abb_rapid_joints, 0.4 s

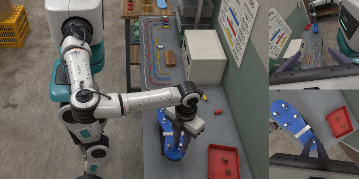R joints 58 84 -58 93 -93 90 -32, 400 -527 97, 2 0 -100, 63 -78 1, 25. L joints 51 64 -2 128 -56 92 -18, 318 175 362, 18 -73 -66, -98 -14 -11, 128. Torso joints 392. Base. Camera 185 -1132 956, 6 73 -69, 100 -8 0
T_ROB_R: MoveAbsJ [58.3,84.5,-57.6,92.9,-92.8,89.9,-31.5], vmax, fine, tool0;
T_ROB_R: g_MoveTo 25.0;
T_ROB_L: MoveAbsJ [50.8,64.4,-1.7,128.3,-55.9,91.7,-18.0], vmax, fine, tool0;
T_ROB_L: g_MoveTo 128.0;
Set_torso [392.5];
Set_base [0.0,0.0,0.0];

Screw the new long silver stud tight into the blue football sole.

T_ROB_R: MoveAbsJ [57.1,84.3,-56.3,92.9,-93.0,90.3,-83.2], vmax, fine, tool0;
